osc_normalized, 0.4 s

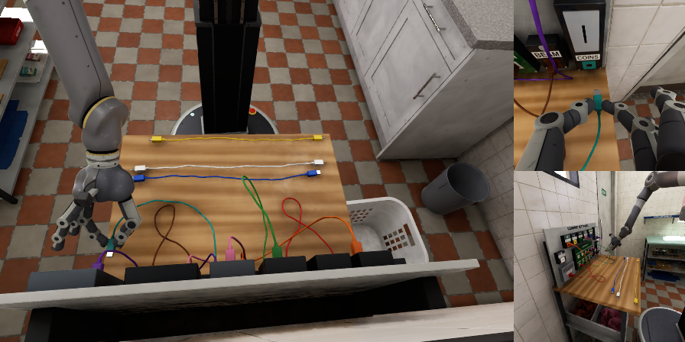R 647 -345 882, 67 -12 -73, -20 -98 -2, 10, tips 0 -19 176, 30 95 176, 0 14 178, -30 95 176. Camera 862 -120 1565, -45 17 -88, 16 98 11

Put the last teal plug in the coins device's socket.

[0.309, 0.043, -0.065, 0.015, 0.003, -0.031, 1.00, 0.000, 0.000, 0.000, 0.000, 0.000, 0.000, 0.000, 0.000, 0.000, 0.000, 0.000, 0.000]
